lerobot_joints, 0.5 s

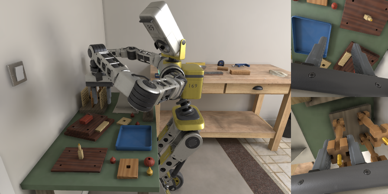R joints 101 38 -113 38 -72 87 -92, 580 -424 181, 0 -1 -100, 100 0 0, 29. L joints 111 65 -84 111 -72 110 -41, 371 289 307, 0 1 -100, 100 -2 0, 48. Torso joints 367. Base. Camera 169 1018 633, 2 -92 -39, -100 -2 0
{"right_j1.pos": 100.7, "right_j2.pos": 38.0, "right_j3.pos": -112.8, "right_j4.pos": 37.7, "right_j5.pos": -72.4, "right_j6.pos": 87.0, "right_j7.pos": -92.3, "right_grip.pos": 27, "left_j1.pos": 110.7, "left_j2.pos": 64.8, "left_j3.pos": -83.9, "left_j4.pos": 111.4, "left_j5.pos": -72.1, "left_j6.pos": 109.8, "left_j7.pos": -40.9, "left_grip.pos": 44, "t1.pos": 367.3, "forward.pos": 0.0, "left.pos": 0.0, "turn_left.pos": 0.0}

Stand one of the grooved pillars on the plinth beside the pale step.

{"right_j1.pos": 118.7, "right_j2.pos": 41.7, "right_j3.pos": -114.2, "right_j4.pos": 55.3, "right_j5.pos": -70.7, "right_j6.pos": 98.7, "right_j7.pos": -79.3, "right_grip.pos": 0, "left_j1.pos": 110.7, "left_j2.pos": 64.8, "left_j3.pos": -83.9, "left_j4.pos": 111.5, "left_j5.pos": -72.1, "left_j6.pos": 109.8, "left_j7.pos": -40.8, "left_grip.pos": 44, "t1.pos": 367.4, "forward.pos": -0.2, "left.pos": 0.0, "turn_left.pos": 0.0}
